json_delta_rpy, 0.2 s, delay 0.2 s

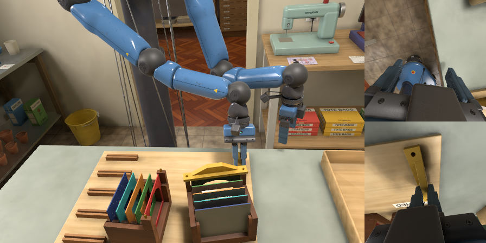R 560 217 47, 36 -11 -93, 28 96 0, 14. L 469 432 50, 0 0 -100, 71 -71 0, 94. Base. Camera 1178 -28 675, -82 10 -57, 19 98 -11

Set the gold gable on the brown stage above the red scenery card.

{"right": {"position": {"x": -0.3, "y": -0.7, "z": 4.6}, "grip": 0.00}}
